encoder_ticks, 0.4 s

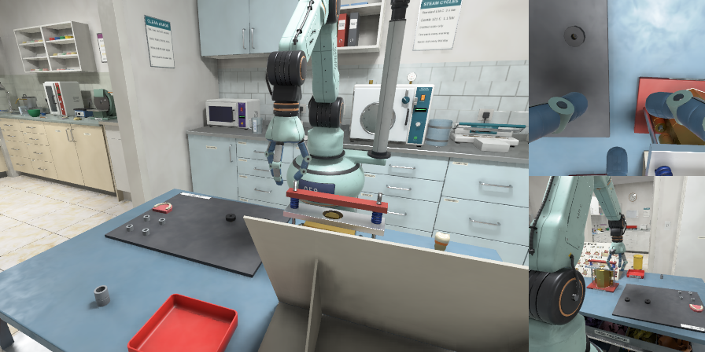R joints -1 19 105 0 51 -62, 468 3 1044, 1 -1 -100, 46 89 0, 51, tips 0 -34 146, 29 17 147, -29 17 147. Torso joints 308. Base. Camera 1071 222 1262, -86 -39 -32, -41 91 0
2042,2261,3242,2042,2625,1344,51,0,-34,146,29,17,147,-29,17,147,308,0,0,2048

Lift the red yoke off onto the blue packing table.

1995,2269,3149,2040,2713,1586,52,0,-33,146,29,17,146,-29,17,147,308,0,0,2048
